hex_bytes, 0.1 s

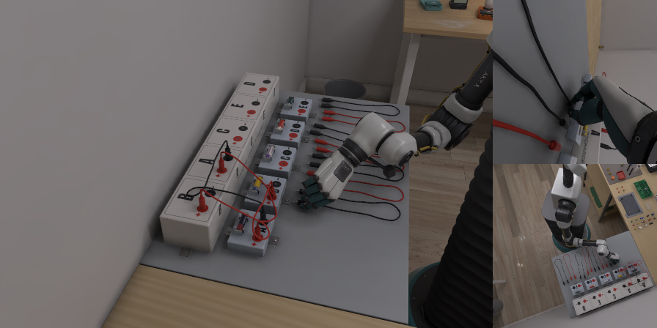R 126 741 780, -68 71 19, -27 -1 -96, 0, tips 15 37 124, 17 59 126, 7 44 66, -10 40 59, -21 40 54. Base. Camera 1576, -1 63 78, 100 2 0

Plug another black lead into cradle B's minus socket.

7C17FC7A87B08E4864FF98008008008008008008008007F08008008007FD8077EF800800800
